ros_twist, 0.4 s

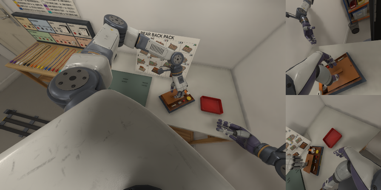R 443 -135 146, -18 89 -41, 79 -11 -60, 96, tips 15 -12 123, 21 106 124, 4 106 125, -13 107 122, -28 104 102. L 463 143 86, -1 0 -100, 25 97 0, 28, tips 15 -26 125, 24 -69 125, 6 -69 126, -10 -40 65, -21 -39 59. Base. Head 47 60. Camera 95 49 628, 33 36 -87, 74 -68 0

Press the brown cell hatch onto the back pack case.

right_twist: {linear: {x: 0.000, y: 0.000, z: 0.000}, angular: {x: 0.00, y: 0.00, z: 0.00}}
right_gripper: {position: 0.096}
right_thumb: {thumb_x: 0.000, thumb_y: 0.000, thumb_z: 0.000}
right_index: {index_x: 0.000, index_y: 0.000, index_z: 0.000}
right_middle: {middle_x: 0.000, middle_y: 0.000, middle_z: 0.000}
right_ring: {ring_x: 0.000, ring_y: 0.000, ring_z: 0.000}
right_little: {little_x: 0.000, little_y: 0.000, little_z: 0.000}
left_twist: {linear: {x: -0.032, y: 0.019, z: 0.099}, angular: {x: 0.00, y: 0.00, z: 0.00}}
left_gripper: {position: 0.064}
left_thumb: {thumb_x: 0.000, thumb_y: 0.020, thumb_z: 0.001}
left_index: {index_x: -0.001, index_y: -0.020, index_z: 0.001}
left_middle: {middle_x: 0.000, middle_y: -0.020, middle_z: 0.000}
left_ring: {ring_x: 0.000, ring_y: 0.000, ring_z: 0.003}
left_little: {little_x: 0.000, little_y: 0.000, little_z: 0.000}
cmd_vel: {linear: {x: 0.000, y: 0.000}, angular: {z: 0.000}}
head: {pan: 0.00, tilt: 0.00}
